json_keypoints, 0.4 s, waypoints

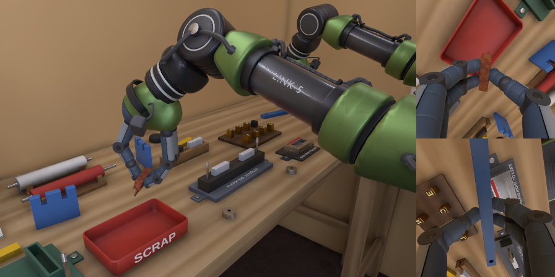R 523 -264 112, -7 1 -100, -95 30 7, 9, tips 0 -13 144, 12 13 147, -12 13 147. L 514 254 118, 17 11 -98, 84 51 20, 6, tips 0 11 145, 12 -13 147, -12 -12 147. Base. Camera 121 535 368, 62 -69 -37, -75 -67 0
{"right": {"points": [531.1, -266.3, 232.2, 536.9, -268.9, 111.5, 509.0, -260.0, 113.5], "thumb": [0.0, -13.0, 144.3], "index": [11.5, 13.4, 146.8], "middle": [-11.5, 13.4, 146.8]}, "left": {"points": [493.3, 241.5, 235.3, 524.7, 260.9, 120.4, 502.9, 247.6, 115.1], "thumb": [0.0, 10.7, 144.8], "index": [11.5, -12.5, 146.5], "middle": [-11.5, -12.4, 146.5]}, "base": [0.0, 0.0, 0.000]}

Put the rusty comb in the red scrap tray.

{"right": {"points": [530.2, -267.7, 233.2, 532.1, -268.2, 112.8, 513.0, -262.2, 114.1], "thumb": [0.0, 15.4, 128.1], "index": [11.5, -11.5, 134.9], "middle": [-11.5, -10.1, 134.9]}, "left": {"points": [492.5, 253.5, 221.2, 521.5, 272.2, 105.8, 504.7, 262.0, 101.7], "thumb": [0.0, -9.5, 134.7], "index": [11.5, 4.3, 138.8], "middle": [-11.5, 4.5, 138.8]}, "base": [0.4, -0.4, 0.000]}
